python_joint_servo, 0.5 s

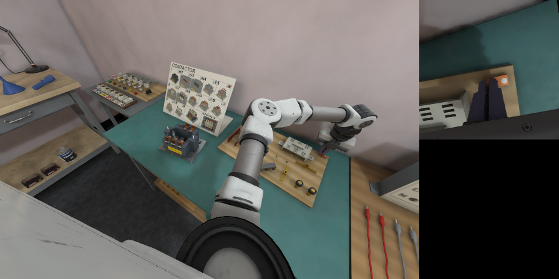R joints -5 100 101 74 83 77 -49, 800 -329 37, 13 -5 -99, -32 -95 0, 3. Torso joints 610. Base. Head 20 47. Camera 245 27 551, 64 23 -73, 34 -94 0
arm.servo_j([-0.089, 1.745, 1.756, 1.283, 1.455, 1.352, -0.856])
arm.gripper.move(0.003)
torso.move(0.610)
base.move(0.000, 0.000, 0.000)
head.move(0.345, 0.820)

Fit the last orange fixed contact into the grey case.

arm.servo_j([-0.142, 1.816, 1.695, 1.315, 1.399, 1.422, -0.766])
arm.gripper.move(0.000)
